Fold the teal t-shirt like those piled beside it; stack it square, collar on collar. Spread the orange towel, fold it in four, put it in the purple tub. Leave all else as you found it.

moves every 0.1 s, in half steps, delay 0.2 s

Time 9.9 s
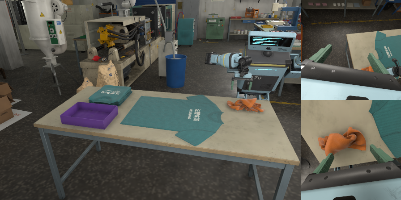C525 R663659620499600501404499527110e620614684 L741569555457571444421500561110e787582638

B501479500
B501477500
B501476500
B501474500
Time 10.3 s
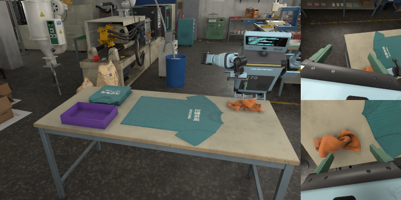C525 R655659622499600501404499527110e611614686 L732569556457571444421500561110e779582639

B501472500
B501471500
B502470500
B502468500
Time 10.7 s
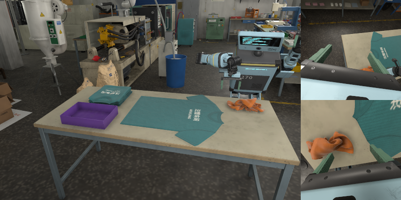C525 R643659625499600501404499527110e600614689 L721569559457571444421500561110e767582642

B502467500
B501466500
B501465499
B502464499
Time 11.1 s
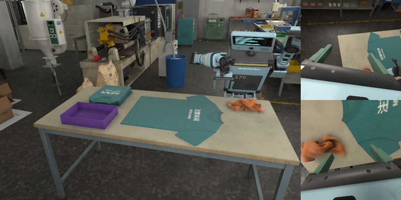C525 R629659628499600501404499527110e586614692 L707569562457571444421500561110e753582645

B502463500
B502463500
B502462500
B502461500
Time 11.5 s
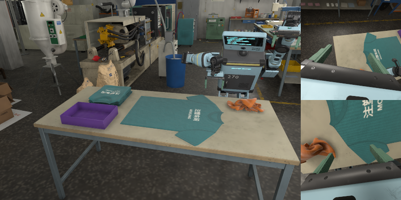C525 R613659631499600501404499527110e570614696 L691569566457571444421500561110e737582649

B502460500
B502460500
B502460500
B502460500
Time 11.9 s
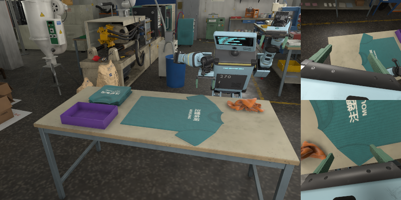C525 R597659635499600501404499527110e553614700 L674569570457571444421500561110e720582653

B502459500
B502459500
B502460500
B502460500
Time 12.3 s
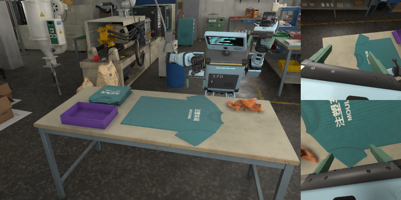C525 R579659639499600501404499527110e536614704 L657569573457571444421500561110e703582657

B502461500
B501461500
B501460500
B502461500
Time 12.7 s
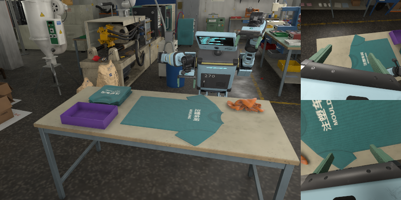C525 R560659644499600501404499527110e519614708 L638569578457571444421500561110e686582660

B502463499
B502464499
B502464500
B502464500
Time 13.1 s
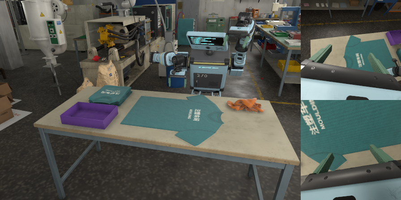C525 R546659647500600501404499527110e502614712 L623569581457571444421501561110e669582664

B502465500
B501467500
B501469500
B501470500
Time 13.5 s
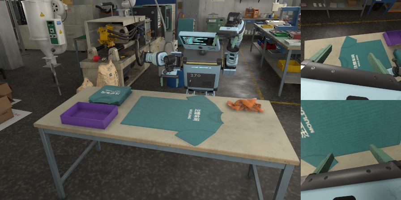C525 R530659650500600501404499527110e487614715 L608569585457571444421501561110e654582668

B502471500
B502472500
B501474500
B501476500
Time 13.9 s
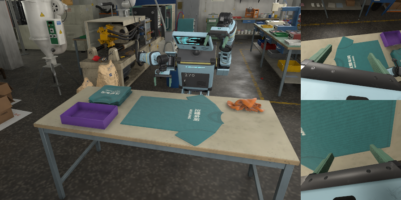C525 R518659653499600501404499527110e475614718 L595569588457571444421500561110e642582670

B501477500
B501479500
B501480500
B501482500
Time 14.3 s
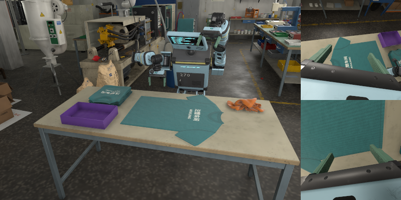C525 R507659656499600501404499527110e465614720 L585569590457571444421500561110e632582673

B501484500
B501486500
B501488500
B500490500
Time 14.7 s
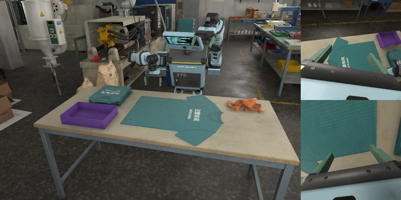C525 R499659658500600501404499527110e458614722 L577569592457571444421500561110e625582674

B500492500
B500494500
B500495500
hold
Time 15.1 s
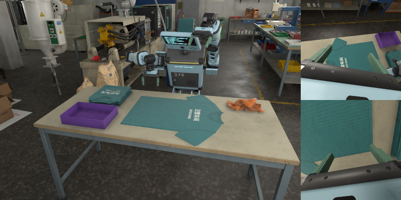C525 R496659659500600501404499527110e454614722 L573569593457571444421501561110e621582675

hold
hold
hold
hold
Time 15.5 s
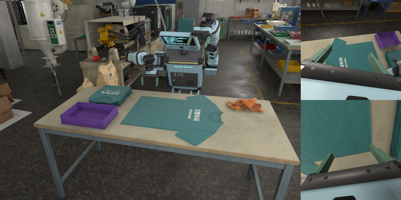C525 R495659659499600501404499527110e453614723 L573569593457571444421500561110e620582675

hold
R496500502500494500497 L510512507502504496497
R492500502500488500500 L519524511502510492500
R492500502500484500496 L527532513504512492495
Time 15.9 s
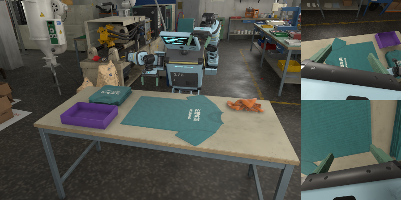C525 R495659659500600501403499525107e453614723 L573570594457572445422501562108e624582674

R488502501500480500500 L531542520507516488500
R484502503500474500495 L535552524507518484496
R482502503500472500500 L541558524507520484500
R482504503500470500496 L543562524507522484495
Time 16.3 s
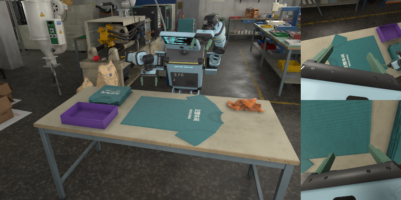C525 R492659659500600501401499513098e452615724 L579577597458576451428505569099e639588667

R482506503500468500500 L543568526509524482500e561532485
R482506503500468500495 L543570526509524480495
R480506503500468500500 L545574526509526480500
R482508503500466500494e493502510 L543576526509526480495
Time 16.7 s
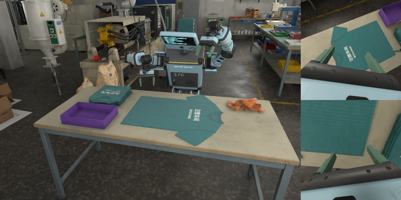C525 R489660660500600501401500489089e450617726 L588591602461584463442509581089e653595663

R482510503500464500500 L543580524509526478500
R482510503498464500495 L543582524509526478494
R482512503498464500500 L543586522511526479500e538536496
R482512503500464502495 L541586522511526479495e534532498
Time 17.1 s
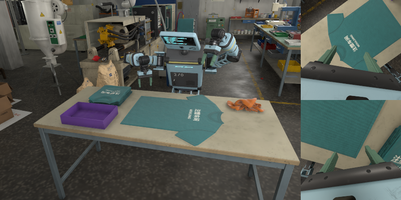C525 R484662661500600500407500464078e448619728 L597609608468592475460511591078e664604661

R482512503500464502500 L539588522509528478500e532536498
R484514503500464500494 L537588520509528478495e528536497
R484516503500464500500 L537590518509526478500
R484516501500464500495 L535588516509526478494
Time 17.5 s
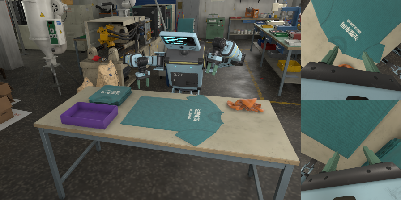C525 R481664661500600500420500439067e447621730 L606628613480597487482509598068e671612661

R486518501500464500500 L533588514509526478500
R486518501500466500496 L531584514509524480497
R486520503500468500500 L527582511507522486500e520528503
R488522503500472500497 L524582509503520490496
